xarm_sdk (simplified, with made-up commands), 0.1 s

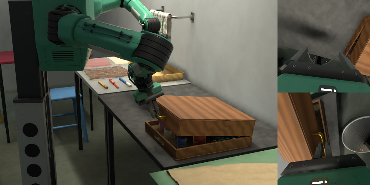R 410 -137 145, 30 11 -95, -89 -31 -32, 10. L 415 268 244, 1 -1 -100, 47 -88 1, 110. Base. Camera 325 -1697 732, 1 95 -30, 100 -1 -1
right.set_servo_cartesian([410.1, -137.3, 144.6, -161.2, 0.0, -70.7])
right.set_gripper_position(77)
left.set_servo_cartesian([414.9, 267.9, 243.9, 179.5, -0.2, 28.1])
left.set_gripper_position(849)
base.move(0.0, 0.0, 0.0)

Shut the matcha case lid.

right.set_servo_cartesian([402.2, -137.2, 123.7, -162.0, 0.6, -71.2])
right.set_gripper_position(55)
left.set_servo_cartesian([414.6, 268.3, 243.9, 179.5, -0.2, 28.1])
